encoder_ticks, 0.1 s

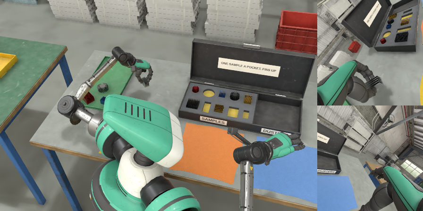R joints 20 111 41 126 86 -68 53, 498 -250 316, 43 0 -90, 90 0 43, 96, tips 15 -12 123, 21 106 124, 4 106 125, -13 107 122, -28 104 102. L joints 124 118 -78 116 96 -81 -2, 376 518 133, 0 0 -100, -100 0 0, 19, tips 14 -29 124, 24 -63 126, 6 -63 125, -10 -43 56, -22 -42 51. Torso joints 120. Base. Camera -150 -657 1253, 32 62 -71, 86 -50 -6
2272,3308,2518,3478,3032,1279,2650,96,15,-12,123,21,106,124,4,106,125,-13,107,122,-28,104,102,3456,3393,1165,3363,3144,1128,2024,19,14,-29,124,24,-63,126,6,-63,125,-10,-43,56,-22,-42,51,120,0,0,2048

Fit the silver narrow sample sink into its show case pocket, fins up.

2276,3310,2522,3474,3038,1276,2647,96,15,-12,123,21,106,124,4,106,125,-13,107,122,-28,104,102,3441,3331,1170,3376,3155,1144,2047,4,17,-46,120,23,-54,123,6,-57,123,-10,-43,56,-21,-41,51,117,0,0,2048
